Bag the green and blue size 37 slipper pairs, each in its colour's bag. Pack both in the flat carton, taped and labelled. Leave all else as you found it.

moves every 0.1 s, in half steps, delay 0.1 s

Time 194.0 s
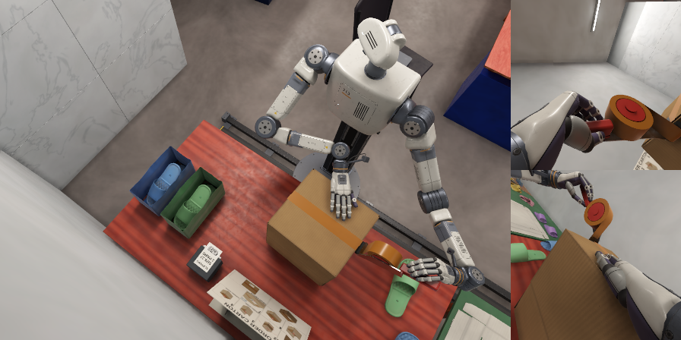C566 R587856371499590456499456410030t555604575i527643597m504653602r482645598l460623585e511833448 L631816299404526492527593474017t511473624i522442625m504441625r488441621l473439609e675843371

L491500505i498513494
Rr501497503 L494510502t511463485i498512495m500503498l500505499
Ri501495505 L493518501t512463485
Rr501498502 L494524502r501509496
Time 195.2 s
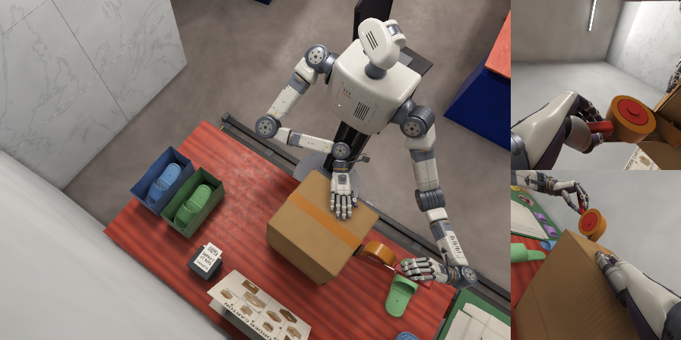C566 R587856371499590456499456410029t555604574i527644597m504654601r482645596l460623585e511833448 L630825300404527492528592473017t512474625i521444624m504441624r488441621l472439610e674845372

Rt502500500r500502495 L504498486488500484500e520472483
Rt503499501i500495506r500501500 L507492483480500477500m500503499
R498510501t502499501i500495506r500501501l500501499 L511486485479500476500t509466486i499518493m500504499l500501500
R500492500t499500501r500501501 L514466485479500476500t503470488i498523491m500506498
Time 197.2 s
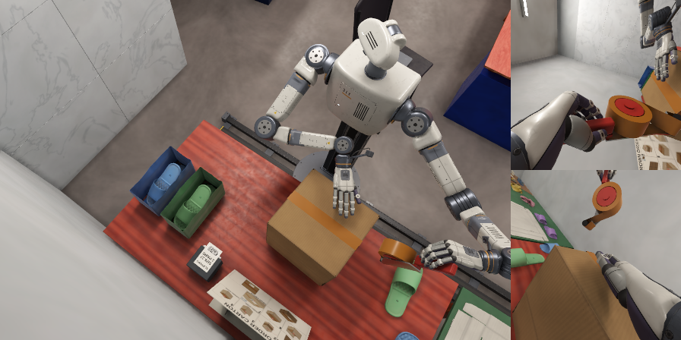C566 R587843371499591459499459409028t555604574i527643597m504650606r482645597l460623585e510826443 L629777300425562475563555445016t518471624i524439626m504440625r488443620l473443609e686811356

Lt499468487l502501500 B501487501
B502480502
Rm500499500 B502472502
Rm500503496 L494496505500500500500 B502465502
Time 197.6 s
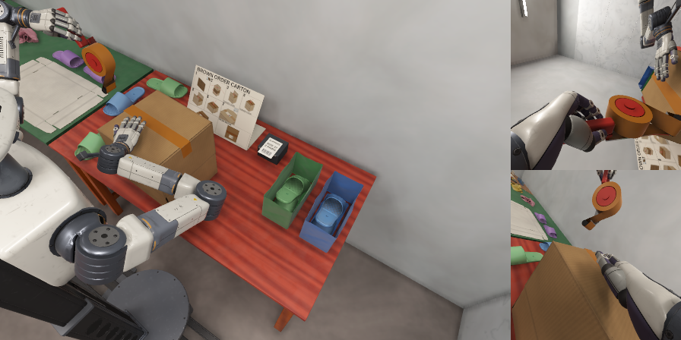C554 R395714430499591541496459591028t555604574i527643597m504650607r482645597l460623585e475697362 L349649500573562529434555551016t518471624i524439626m504440625r488442620l474442609e295682440

L503496495 B503459502
B504454503
B504447504
B503442504
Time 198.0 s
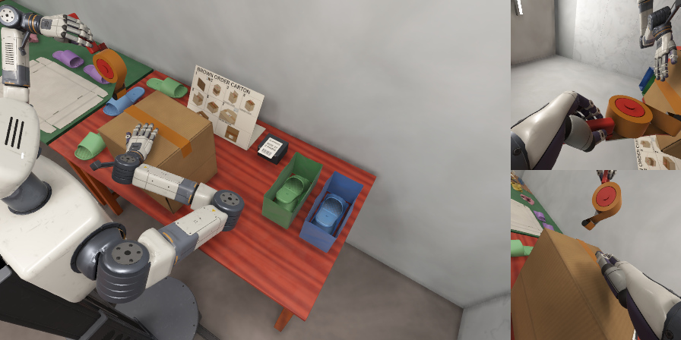C554 R410714420498591541495459591028t555604574i527643597m504650606r482645597l460623585e491697353 L364649489573562530433554551016t518471624i524439626m504440625r488442620l474442609e310682429

B504438504
Lt498468487l501501499 B504434505
B504430505
B504428505
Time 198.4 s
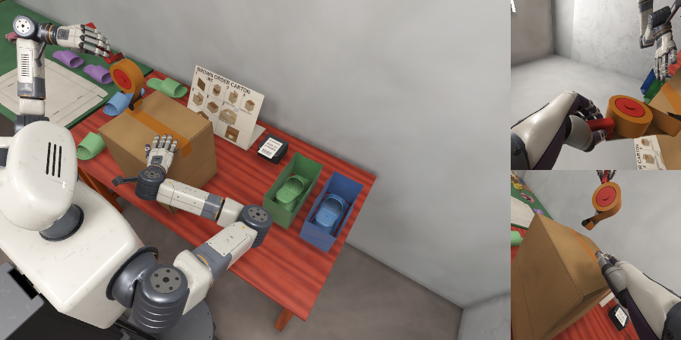C554 R434714404498591541494459591028t555604574i527643597m504650606r482645597l460623585e513697339 L387648472572562531432554550016t517471624i524440626m504440625r488442620l474442609e331682414

Ll501500500 B504426505
B504424505
B503423505
B503423505
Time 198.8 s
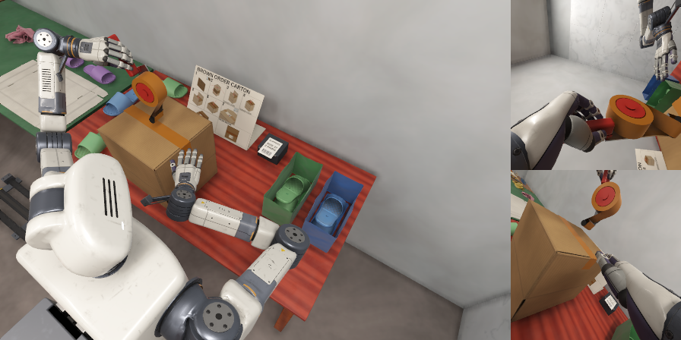C554 R456714389497591541493459591028t555604574i527643597m504650606r482645597l460623585e538697324 L408649457572562532432554549016t516471624i524440626m504440625r488442620l475441609e356682396

B503423505
B503425505
B502427505
B502429505
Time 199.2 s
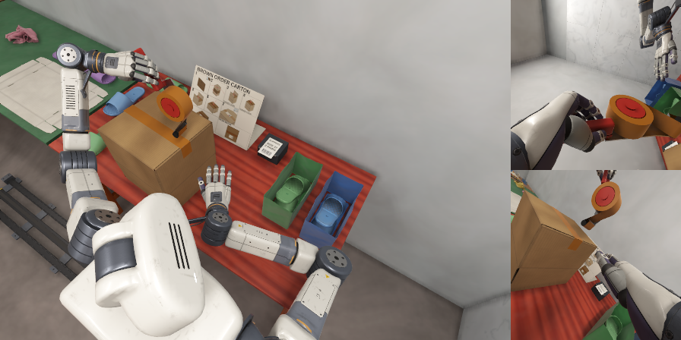C554 R484714371496591541491459591028t555604574i527643597m504650606r482645597l460623585e564697309 L434648437571562533431554548016t516472625i524440626m504440625r488442620l475441609e380682378

B501433505
B501436505
B501441504
B501445503
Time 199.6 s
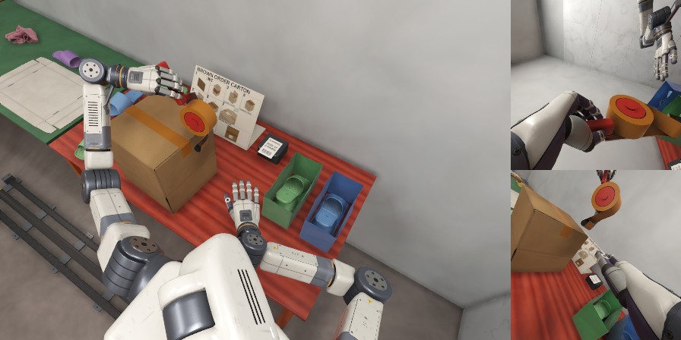C554 R501714358496591541490459591028t555604574i527643597m504650606r482645597l460623585e585697296 L451648424571562534430554547016t516471625i524440626m504440625r488442620l475441609e401682362

B500451503
B500457503
B500464503
B500470502
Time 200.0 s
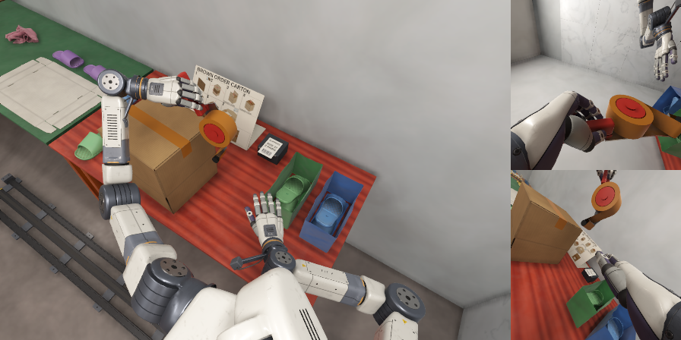C554 R516714348495591541490459591028t555604574i527643597m504650606r482645597l460623585e600697286 L466648414571562534430554547016t516471625i524440626m504440625r488442620l475441609e415682352

B500477502
B500484501
B500492501
hold
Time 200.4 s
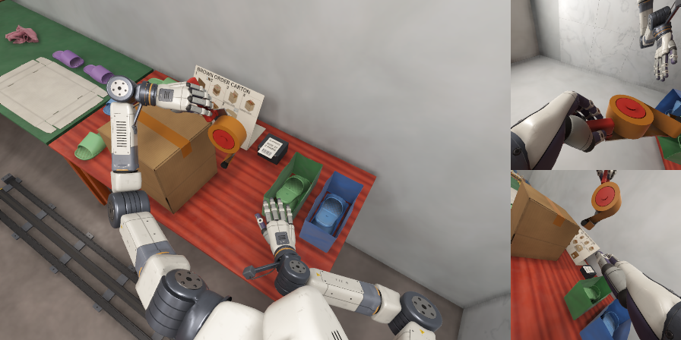C554 R522714344495591541489459591028t555604574i527643597m504650606r482645597l460623585e606697283 L471648410570562535430554546016t516471625i524440626m504440625r488442620l475441609e421682347

hold
hold
hold
hold
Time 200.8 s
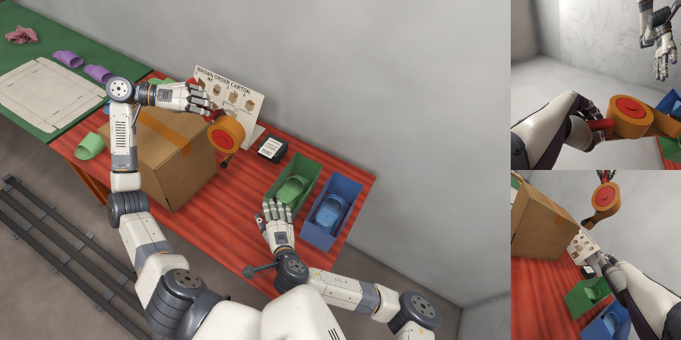C554 R521714345496591540489459591028t555604574i527643597m504650606r482645597l460623585e606697283 L470649411571562535430554546016t516472625i524440626m504440625r488442620l475441609e421682347

Lt499467487i496520491m500506497
hold
hold
Li500518493r502508497
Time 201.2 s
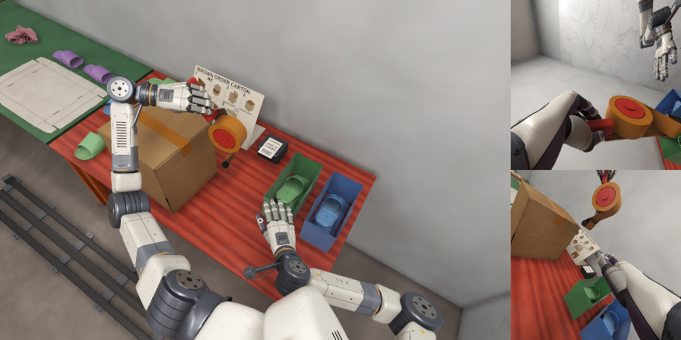C554 R521714345495591541489459591028t555604574i527643597m504650606r482645597l460623585e606697283 L470649410571562535430554546016t515472625i519440625m504441625r488442620l475441609e421682347

hold
hold
R543500489500506500500 L514534482486492496500
R585502481498514501500 L526570465472484494500r500507497l499501499
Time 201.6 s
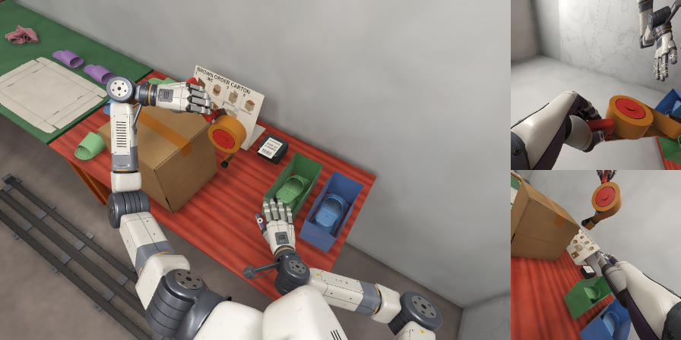C554 R523714344496591541490459591028t555604574i527643597m504650606r482645597l460623585e607697282 L471650410570562534429556544016t515472625i520440625m504441625r489442620l475441609e420684346

R614504476497518500500e576494438 L534594453465480494500
R615502475496518501500e576488435 L534590450465480494500
R615502475497518500500e572484430 L533592451465480492500
R611502476498518501500e566486425 L530592454465480492500
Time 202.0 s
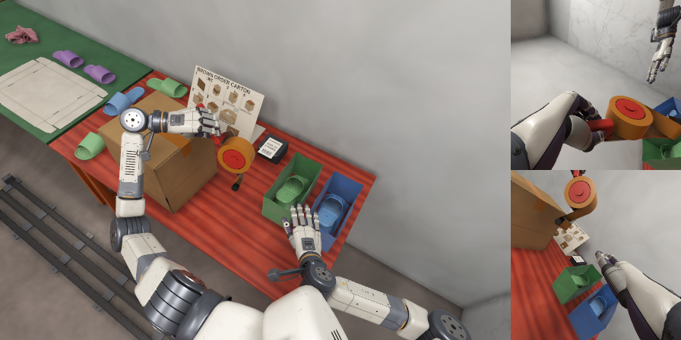C554 R546715340500592539502461592028t555604574i527643597m504650606r482645597l460623585e622696269 L478669400568567529427566519016t515472625i520440625m504441625r488442620l474441608e420703333

R609504477497520500500e565482424 L530594454464480493500
R609504477496518501500e558480421 L531592455464480493500
R609502477497518500500e552478418 L531592455465480492500l499500500
R613502475497518500500m500499500e549474413 L532592454465480492500
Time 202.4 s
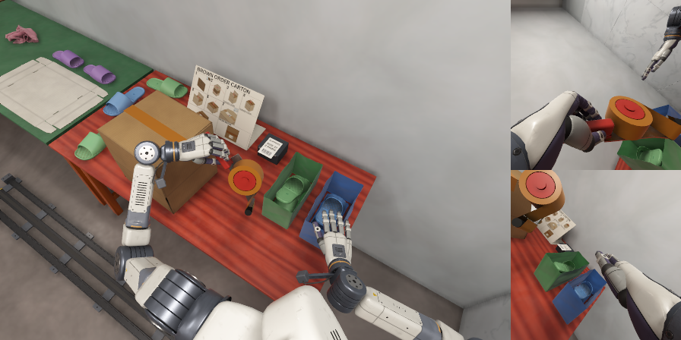C554 R568715336504593537513463592028t555604574i527643597m504650606r482645597l460623585e634692253 L484688392568570522429570493016t515472625i519440625m504441625r488442620l474441608e422718317

R611502476497518500500m500503496e544470414 L531592452464480493500
R611504476496518501500m500504495e537468417 L530592454464482493500
R612502478497520500500e532466418 L531594455464480493500
R612504478498520501500 L531594455464480493500
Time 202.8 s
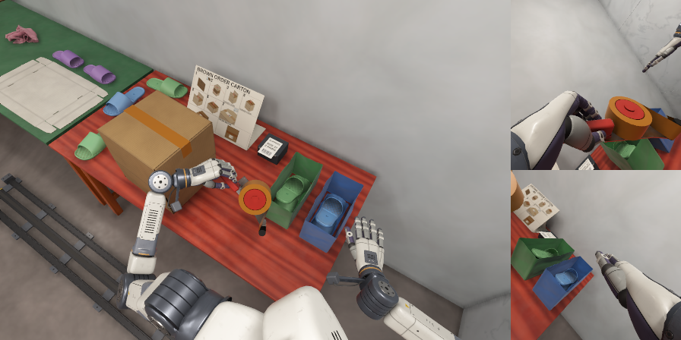C554 R590716331509594534525465590028t555604574i527643597m504650606r482645597l460623585e642686236 L490708382568572514435568466016t515472625i519440625m504441625r488442620l473440608e425727299

R609502477498518501500 L531592455467480493500
R611504476497518500500 L532596454465480492500
R612502478497518500500m500499500 L532594454465480492500
R612504478497518500500m500503496 L531594455464480493500
